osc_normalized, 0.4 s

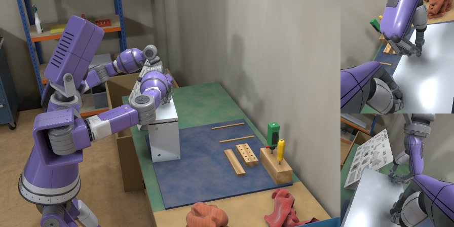R 462 282 1119, 1 1 -100, 48 88 1, 0, tips 14 38 124, 21 48 125, 4 49 125, -13 51 122. L 476 396 1105, -16 15 -98, -73 64 22, 2, tips 14 -39 123, 19 -56 125, 3 -54 125, -12 -55 121. Base. Camera 210 -1397 1999, 14 86 -49, 98 -20 -6

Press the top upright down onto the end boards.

[-0.003, 0.019, -0.043, 0.000, 0.000, 0.000, 1.00, 0.000, 0.000, 0.000, 0.000, 0.000, 0.000, 0.000, 0.000, 0.000, 0.000, 0.000, 0.000, 0.000, 0.000, 0.000, 0.000, 0.000, 0.000, 0.99, 0.005, -0.006, 0.006, 0.006, 0.012, -0.001, 0.000, 0.000, 0.000, 0.000, 0.000, 0.000, 0.000, 0.000, 0.000]
